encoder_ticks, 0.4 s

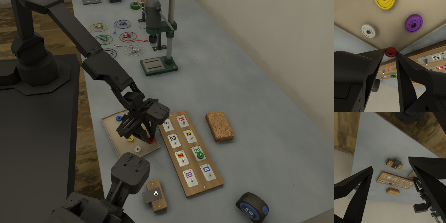R joints 50 1 109 0 55 0, 318 -162 161, 17 20 -96, -77 64 0, 66. L joints 46 26 101 -1 28 0, 417 106 35, 30 -29 -91, 72 69 1, 21. Camera 360 -272 612, 18 63 -76, 97 -22 4
2617,2060,3284,2048,2672,2046,66,2569,2348,3197,2035,2368,2051,21

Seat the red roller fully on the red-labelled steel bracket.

2617,2060,3284,2048,2672,2046,66,2476,2386,3072,2036,2453,2051,11
